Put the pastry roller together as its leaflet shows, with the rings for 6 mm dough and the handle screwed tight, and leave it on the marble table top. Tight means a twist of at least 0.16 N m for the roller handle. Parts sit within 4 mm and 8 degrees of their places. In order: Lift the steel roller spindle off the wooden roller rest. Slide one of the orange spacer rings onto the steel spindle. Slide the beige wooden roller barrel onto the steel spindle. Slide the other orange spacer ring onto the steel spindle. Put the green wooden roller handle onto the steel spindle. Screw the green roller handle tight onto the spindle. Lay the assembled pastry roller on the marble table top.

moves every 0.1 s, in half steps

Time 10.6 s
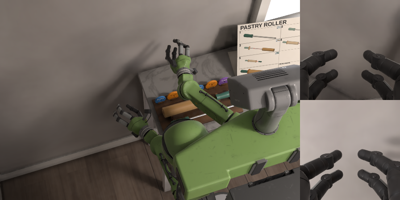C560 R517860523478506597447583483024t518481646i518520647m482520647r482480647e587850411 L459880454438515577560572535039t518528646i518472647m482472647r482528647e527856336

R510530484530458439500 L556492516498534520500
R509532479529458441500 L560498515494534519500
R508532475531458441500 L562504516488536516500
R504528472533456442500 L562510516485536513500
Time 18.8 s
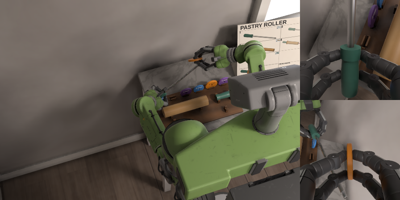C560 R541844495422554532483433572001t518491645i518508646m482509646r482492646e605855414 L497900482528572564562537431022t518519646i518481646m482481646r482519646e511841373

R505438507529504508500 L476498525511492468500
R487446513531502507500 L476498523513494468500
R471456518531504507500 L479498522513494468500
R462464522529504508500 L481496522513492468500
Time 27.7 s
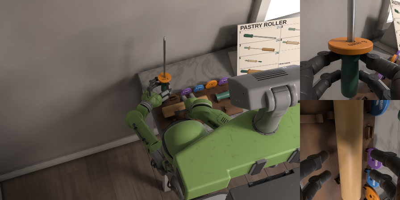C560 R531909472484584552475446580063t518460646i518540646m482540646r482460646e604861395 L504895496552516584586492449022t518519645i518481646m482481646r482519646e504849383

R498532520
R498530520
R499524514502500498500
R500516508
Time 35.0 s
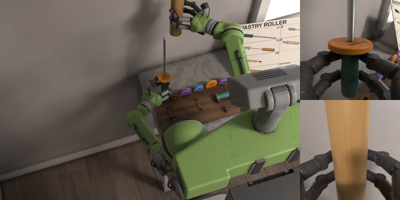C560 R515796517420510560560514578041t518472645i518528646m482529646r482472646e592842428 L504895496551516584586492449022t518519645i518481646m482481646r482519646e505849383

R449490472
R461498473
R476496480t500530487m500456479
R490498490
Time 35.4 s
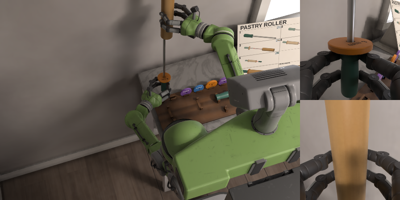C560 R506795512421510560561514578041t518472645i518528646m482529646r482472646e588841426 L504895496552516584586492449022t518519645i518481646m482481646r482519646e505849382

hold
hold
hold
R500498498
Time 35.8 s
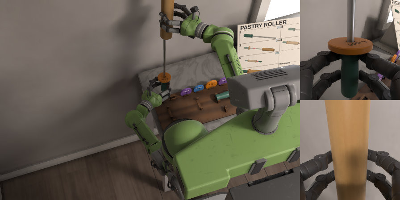C560 R506796512421510560561514578041t518472645i518528646m482529646r482472646e587841426 L504895496552516584586492449022t518519645i518481646m482481646r482519646e505849383

R498500500498500500500
R496500501
R494502501496500499500
R496506499
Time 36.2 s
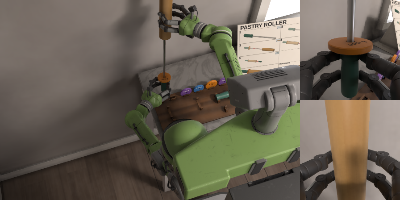C560 R505797513421512560561516578041t518472645i518528646m482529646r482472646e587840427 L504895496552516584586492449022t518519645i518481646m482481646r482519646e505849383

R498508498498498500500
R501510496
R503512495 Lt500470483r500457473
R503510495
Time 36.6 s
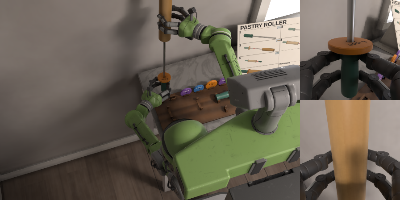C560 R505800513420512559560516578041t518472645i518528646m482529646r482472646e587841426 L504895496552516584586492449022t518519645i518481646m482481646r482519646e505849383

R501506494
hold
R503500497
hold
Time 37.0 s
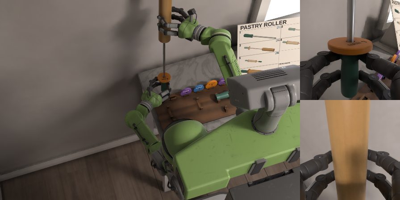C560 R504801513420512559560516578041t518472645i518528646m482529646r482472646e587842426 L504895496552516584586492449022t518519645i518481646m482481646r482519646e505849383

hold
R503504497
R501514494500502498500
R502532490
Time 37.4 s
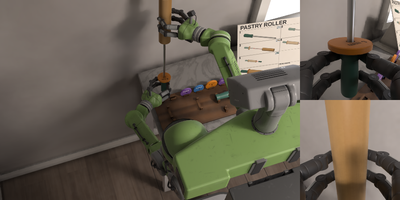C560 R504803512421513560561515578041t518472645i518528646m482529646r482472646e588843425 L504895496552516584586492449022t518519645i518481646m482481646r482519646e505849383

R503548486
R501566484
R501578484
R502584482
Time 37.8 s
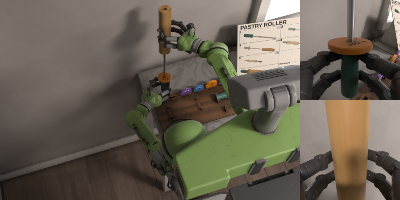C560 R504820510421513560561515578041t518472645i518528646m482529646r482472646e592849418 L504895496552516584586492449022t518519645i518481646m482481646r482519646e505849383

R502586482
R502586482
R502588482
R500584482
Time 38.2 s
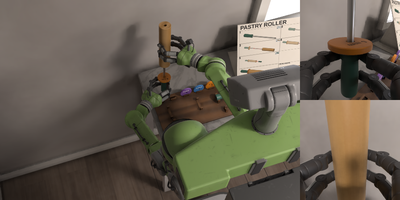C560 R504839506421513560561515578041t518472645i518528646m482529646r482472646e596855410 L504895496552516584586492449022t518519645i518481646m482481646r482519646e505849383

R502584482
R501574484
R501562486
R503540488
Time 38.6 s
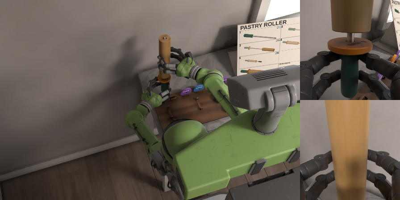C560 R504855503421513560561515578041t518472645i518528646m482529646r482472646e599859405 L504895496552516584586492449022t518519645i518481646m482481646r482519646e505849383

R502522492
R501508494
R503500497
hold
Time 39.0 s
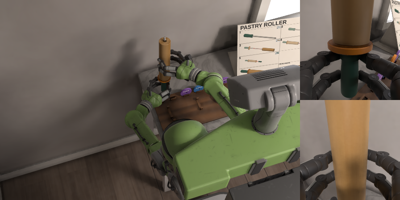C560 R504857503421513560561515578041t518472645i518528646m482529646r482472646e600859404 L504895496552516584586492449022t518519645i518481646m482481646r482519646e505849383

hold
R502500498t500524492i500465486m500466487r500535486
R501502496t500508498i500487497m500487497r500513497
R501502496t500499500i500500501m500500501r500500501
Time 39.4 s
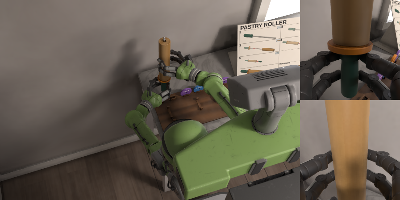C560 R504857503421513560561515578042t518471645i518529646m482530646r482472646e600859404 L504895496552516584586492449022t518519645i518481646m482481646r482519646e505849383

R503500497t500499500i500501500m500501500r500499500
R508500493t500499500i500501500m500501500r500499500
R515498489t500499499i500501499m500501499r500499499
R529496478t500495500i500505500m500504500r500494500
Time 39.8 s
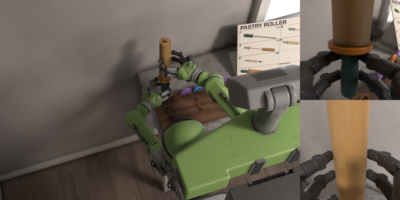C560 R506857501421513560561515578049t518468645i518533647m482533646r482469646e601859403 L504895496552516584586492449022t518519645i518481646m482481646r482519646e505849383

R544494467t500494501i500505500m500504500r500493500 L502494498500500498500
R555498465501496496500i500504500r500495500
R563506475501490494500t500499501r500498500
R571524493501480488500 L500496498
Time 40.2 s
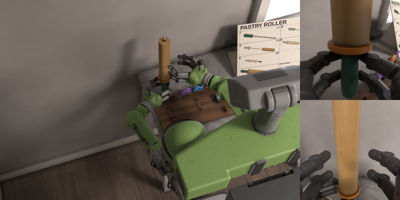C560 R518859495418516555557513581057t518464646i518537647m482536646r482463646e608861395 L504895496552515584586491449022t518519645i518481646m482481646r482519646e505849383

R577540513500472480500
R581550524501466476500
R582556526502462474500i500499500
R584556529502462474500
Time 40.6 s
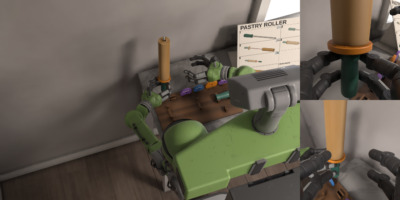C560 R535871500411531534536503593057t518464646i518537647m482537646r482463646e608861401 L504895496552515584586491449022t518519645i518481646m482481646r482519646e504849383

R584554529500462473500t500499500
R584554527500462471500
R582554526500462471500
R582556526500462471500
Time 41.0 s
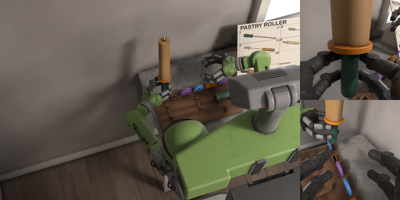C560 R553884505413548509509498600057t518463646i518536647m482537646r482463646e610856420 L504895496552515584586491449022t518519645i518481646m482481646r482519646e504849383

R582556528500462471500
R582554528500462471500
R578552525502464472500
R565552521502468474500
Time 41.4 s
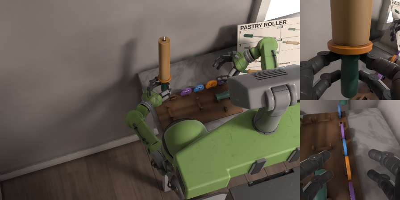C560 R571897511424564486481498598057t518463646i518536647m482537646r482463646e614846440 L504895496552516584586491449022t518519645i518481646m482481646r482519646e505849383

R546548512501474478500
R522534503501484486500
R501520496502494492500
R495508495501498494500
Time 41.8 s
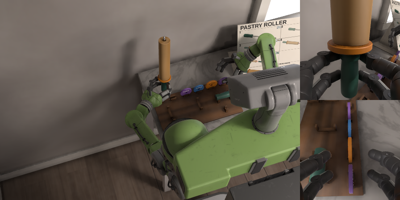C560 R575905512432570479470500595057t518463646i518536647m482537646r482463646e615838450 L504895496552516584586491449022t518519645i518481646m482481646r482519646e505849383

hold
hold
R500498498
hold
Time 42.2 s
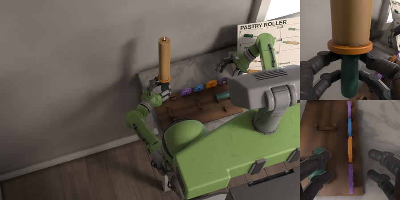C560 R575905512433571479470500595057t518463646i518536647m482537646r482463646e614838451 L504895496552515584586491449022t518519645i518481646m482481646r482519646e505849383

R499498496t500503500i500497500m500497500r500503500
R493502494t500508500i500492500m500492500r500508500
R487510493t500512500i500488500m500488500r500512500
R479518491t500504499i500494499m500494499r500506499
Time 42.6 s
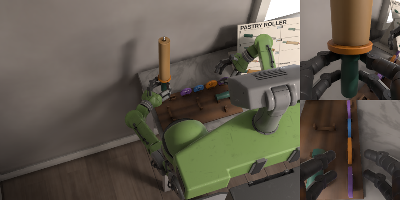C560 R573907511433571479470500595039t518473646i518528647m482528647r482472647e613838451 L504895496552515584586491449022t518519645i518481646m482481646r482519646e505849383

R474524488t500514496i500479494m500479494r500521494
R470528487502500500500t500503500i500497500m500497500r500503500
R472528488t500508499i500489498m500489498r500511498
R478520489t500496502i500507503m500506503r500494503
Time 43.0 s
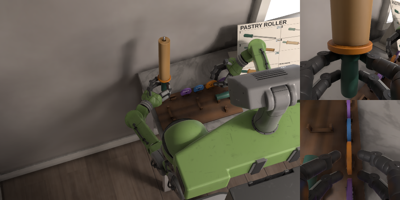C560 R567913510432571479470500595021t518480645i518517645m482517644r482483644e611838451 L504895496552515584586491449022t518519645i518481646m482481646r482519646e505849383

R486514491
R493506494
hold
R501496496i500501500
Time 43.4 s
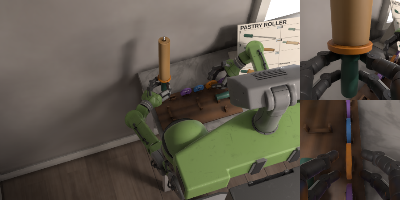C560 R565915509432571479470500595032t518476646i518524647m482523647r482477647e610838452 L504895496552515584586491449022t518519645i518481646m482481646r482519646e505849383

hold
Rt500502500i500496500m500497500r500503500
Rt500504500i500494500m500495500r500505500
Rt500504500m500495500r500505500
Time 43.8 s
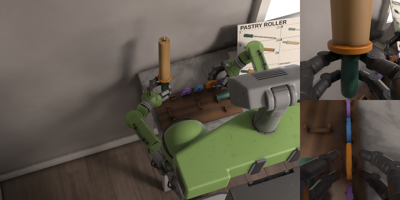C560 R565915509432571479470500595026t518479646i518520647m482520647r482480647e610838451 L504895496552515584586491449022t518519645i518481646m482481646r482519646e505849383

Rt500504500i500494500m500495500r500505500
Rt500504500i500494500m500495500r500505500
Rt500504500i500494500m500495500r500505500
Rt500504501i500494500m500495500r500505500 Lt500471484i500543474
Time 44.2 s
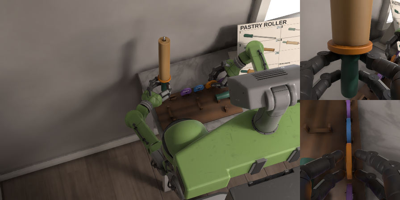C560 R565915509432571479470500595014t518484646i518513647m482514647r482485647e610838451 L504895496552515584586491449022t518519645i518481646m482481646r482519646e505849383

Rt500504501i500494500m500495500r500505500
Rt500505500i500494500m500495500r500506500
Rt500506500i500494500m500494500r500506500
Rt500506499i500498499m500494499r500501499
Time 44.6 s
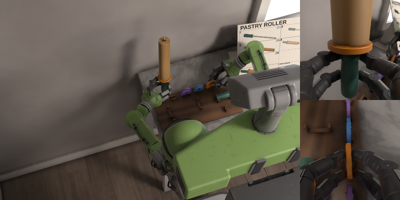C560 R565915509432571479470500595005t518488648i518509648m482510648r482489648e610838451 L504895496552515584586491449022t518519645i518481646m482481646r482519646e505849383

Rt500507497i500489495m500490496r500511495
Rt500518490i500471483m500474484r500528484
Rt500528482i500459469m500461471r500541471
R501494496t500530480i500457466m500459468r500543468
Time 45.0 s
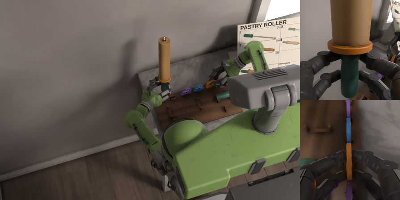C560 R565915509433571479470500595001t518490646i518508646m482508646r482491646e610838451 L504895496552515584586491449022t518519645i518481646m482481646r482519646e505849383

R501488496t500529481i500458467m500460470r500542469
R503478497
R503464497
R505452497
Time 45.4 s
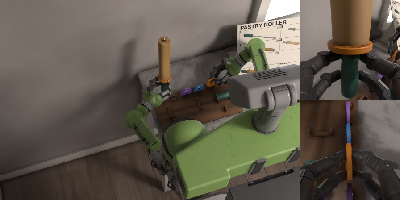C560 R566910509433571479470500595001t518491646i518508646m482508646r482491646e610841449 L504895496552515584586491449022t518519645i518481646m482481646r482519646e505849383

R501444496504500501500
R495438493510500502500
R488432489519500506500e498532454
R480428487527502508500e497536448
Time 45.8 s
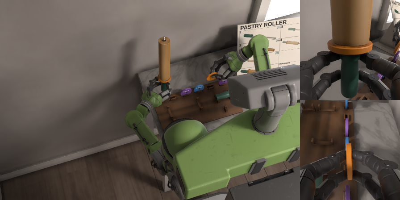C560 R564895509431571488471488595001t518491646i518508646m482508646r482491646e610846440 L504895496552515584586491449022t518519645i518481646m482481646r482519646e505850383

R474424486531502507500e496530446
R472422486533502507500e495524450
R471422483533500507500e496522452
R471422483533500507500e495518456
